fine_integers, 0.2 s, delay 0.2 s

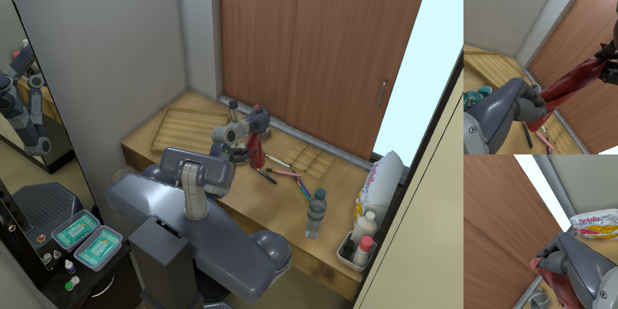R 582 157 1224, 82 49 -29, 52 -85 2, 0, tips 16 43 126, 22 53 126, 5 49 126, -12 47 122, -28 49 110. L 506 154 1055, 90 -35 -25, -37 -93 -4, 0, tips 14 -40 125, 20 -51 126, 3 -48 126, -13 -47 122, -28 -49 110. Base. Camera -453 -498 2235, 55 43 -72, 60 -80 -1
58171,15748,122424,-22076,-6322,-16532,0,1574,4274,12568,2178,5272,12638,460,4919,12647,-1248,4702,12197,-2789,4922,10955,50642,15385,105467,22850,-4766,17864,0,1409,-3989,12530,1966,-5068,12567,322,-4779,12600,-1295,-4660,12196,-2780,-4921,10963,0,0,0

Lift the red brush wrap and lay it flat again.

57573,13149,122366,-22313,-6899,-15772,0,1748,6953,11415,1954,3628,12025,494,4060,12181,-1245,4764,12190,-2773,5006,10874,48708,16125,106826,22744,-6318,16785,0,1740,-6471,11501,1936,-3582,11951,459,-4029,12190,-1294,-4653,12195,-2772,-4917,10963,2,1,2
